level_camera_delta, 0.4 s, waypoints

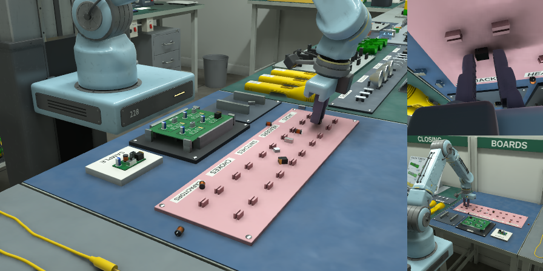R 240 300 845, -11 99 9, -54 2 -84, 20. Base. Camera 319, 0 38 92, 100 0 0

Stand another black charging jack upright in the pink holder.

R498499503469501454500
